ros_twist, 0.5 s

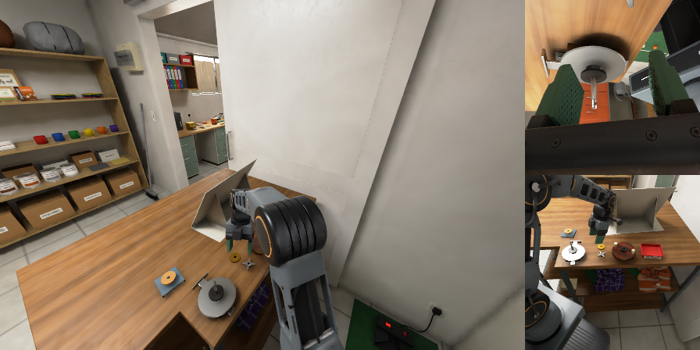R 483 3 972, -25 17 -95, -57 -82 1, 64. Base. Camera 46 127 1511, 80 -39 -46, -44 -90 1

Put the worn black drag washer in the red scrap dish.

twist: {linear: {x: -0.098, y: 0.164, z: 0.016}, angular: {x: 0.36, y: 0.19, z: -1.48}}
gripper: {position: 0.064}
cmd_vel: {linear: {x: 0.000, y: 0.000}, angular: {z: 0.000}}
